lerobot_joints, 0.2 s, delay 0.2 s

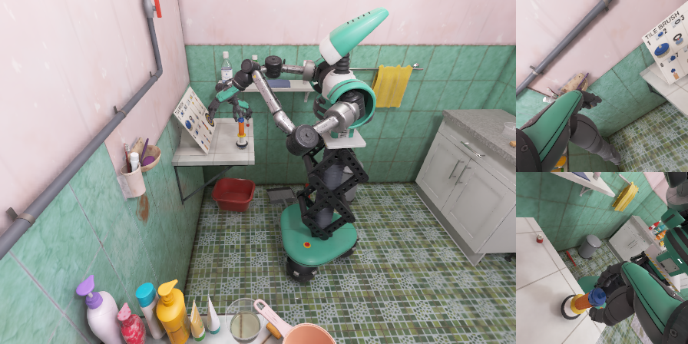R joints 99 18 -108 60 113 -116 -164, 488 -161 1010, -1 -1 -100, -91 -42 2, 50, tips 15 14 125, 24 79 125, 7 79 125, -10 40 66, -21 39 59. L joints 74 41 -39 103 53 -103 38, 538 203 1195, 0 0 -100, -100 0 0, 96, tips 15 12 123, 21 -106 124, 4 -106 125, -13 -107 122, -28 -104 102. Torso joints 317. Base. Camera 435 1240 1660, -2 -81 -59, -100 2 1
{"right_j1.pos": 99.4, "right_j2.pos": 18.1, "right_j3.pos": -108.4, "right_j4.pos": 60.0, "right_j5.pos": 113.3, "right_j6.pos": -115.6, "right_j7.pos": -163.8, "right_grip.pos": 52, "right_thumb_x.pos": 15.5, "right_thumb_y.pos": 14.2, "right_thumb_z.pos": 124.6, "right_index_x.pos": 24.0, "right_index_y.pos": 78.8, "right_index_z.pos": 125.3, "right_middle_x.pos": 6.7, "right_middle_y.pos": 79.4, "right_middle_z.pos": 125.0, "right_ring_x.pos": -10.0, "right_ring_y.pos": 40.3, "right_ring_z.pos": 65.8, "right_little_x.pos": -21.4, "right_little_y.pos": 38.7, "right_little_z.pos": 59.3, "left_j1.pos": 73.9, "left_j2.pos": 41.3, "left_j3.pos": -38.6, "left_j4.pos": 102.6, "left_j5.pos": 52.8, "left_j6.pos": -103.1, "left_j7.pos": 38.2, "left_grip.pos": 100, "left_thumb_x.pos": 15.1, "left_thumb_y.pos": 12.0, "left_thumb_z.pos": 123.1, "left_index_x.pos": 21.1, "left_index_y.pos": -105.7, "left_index_z.pos": 124.2, "left_middle_x.pos": 4.0, "left_middle_y.pos": -106.2, "left_middle_z.pos": 125.3, "left_ring_x.pos": -12.5, "left_ring_y.pos": -106.9, "left_ring_z.pos": 121.5, "left_little_x.pos": -28.1, "left_little_y.pos": -104.4, "left_little_z.pos": 102.2, "t1.pos": 316.6, "forward.pos": 0.0, "left.pos": 0.0, "turn_left.pos": 0.0}

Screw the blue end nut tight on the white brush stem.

{"right_j1.pos": 99.4, "right_j2.pos": 17.9, "right_j3.pos": -108.5, "right_j4.pos": 59.7, "right_j5.pos": 113.2, "right_j6.pos": -115.6, "right_j7.pos": -163.8, "right_grip.pos": 49, "right_thumb_x.pos": 15.5, "right_thumb_y.pos": 17.7, "right_thumb_z.pos": 124.6, "right_index_x.pos": 24.0, "right_index_y.pos": 75.8, "right_index_z.pos": 125.3, "right_middle_x.pos": 6.7, "right_middle_y.pos": 76.5, "right_middle_z.pos": 125.0, "right_ring_x.pos": -10.0, "right_ring_y.pos": 40.3, "right_ring_z.pos": 65.8, "right_little_x.pos": -20.8, "right_little_y.pos": 38.6, "right_little_z.pos": 59.2, "left_j1.pos": 74.0, "left_j2.pos": 41.2, "left_j3.pos": -38.7, "left_j4.pos": 102.5, "left_j5.pos": 52.8, "left_j6.pos": -103.1, "left_j7.pos": 38.2, "left_grip.pos": 100, "left_thumb_x.pos": 15.1, "left_thumb_y.pos": 12.0, "left_thumb_z.pos": 123.1, "left_index_x.pos": 21.1, "left_index_y.pos": -105.7, "left_index_z.pos": 124.2, "left_middle_x.pos": 4.0, "left_middle_y.pos": -106.2, "left_middle_z.pos": 125.3, "left_ring_x.pos": -12.5, "left_ring_y.pos": -106.9, "left_ring_z.pos": 121.5, "left_little_x.pos": -28.1, "left_little_y.pos": -104.4, "left_little_z.pos": 102.2, "t1.pos": 316.6, "forward.pos": -0.1, "left.pos": -0.2, "turn_left.pos": 0.0}
